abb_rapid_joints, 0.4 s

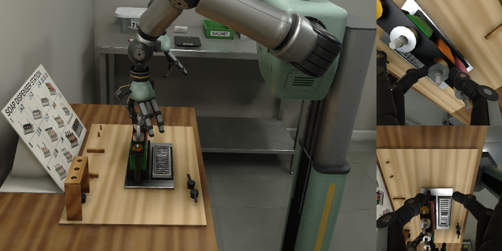R joints 125 46 -121 121 -74 18 -24, 460 -241 252, 0 0 -100, -100 -8 0, 42, tips 0 -31 145, 23 101 131, 0 29 146, -23 103 129. L joints 116 3 -127 97 -52 22 -45, 510 1 169, 0 0 -100, 67 -74 0, 28, tips 0 23 144, 23 -86 142, 0 -23 146, -23 -81 144. Torso joints 833. Base. Camera 453 1257 764, -7 -90 -43, -100 5 6
T_ROB_R: MoveAbsJ [125.1,46.2,-121.1,120.8,-74.0,17.5,-24.2], vmax, fine, tool0;
T_ROB_R: g_MoveTo 41.6;
T_ROB_R: Set_thumb [0.0,-30.5,144.9];
T_ROB_R: Set_index [23.0,100.7,130.9];
T_ROB_R: Set_middle [0.0,28.7,146.1];
T_ROB_R: Set_ring [-23.0,102.7,129.1];
T_ROB_L: MoveAbsJ [115.9,3.1,-127.0,96.6,-52.1,21.6,-45.4], vmax, fine, tool0;
T_ROB_L: g_MoveTo 28.5;
T_ROB_L: Set_thumb [0.0,23.2,144.3];
T_ROB_L: Set_index [23.0,-85.7,141.9];
T_ROB_L: Set_middle [0.0,-23.0,146.1];
T_ROB_L: Set_ring [-23.0,-80.8,144.0];
Set_torso [833.3];
Set_base [0.0,0.0,0.0];

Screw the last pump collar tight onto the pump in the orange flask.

T_ROB_R: Set_thumb [0.0,-31.0,144.3];
T_ROB_R: Set_index [23.0,103.1,128.5];
T_ROB_R: Set_middle [0.0,28.5,146.1];
T_ROB_R: Set_ring [-23.0,101.9,129.4];
T_ROB_L: MoveAbsJ [112.8,5.4,-122.2,95.8,-57.8,19.4,-20.1], vmax, fine, tool0;
T_ROB_L: g_MoveTo 31.5;
T_ROB_L: Set_thumb [0.0,24.1,144.3];
T_ROB_L: Set_index [23.0,-86.5,140.5];
T_ROB_L: Set_middle [0.0,-24.5,145.5];
T_ROB_L: Set_ring [-23.0,-83.4,143.1];
Set_base [0.1,-0.1,0.0];
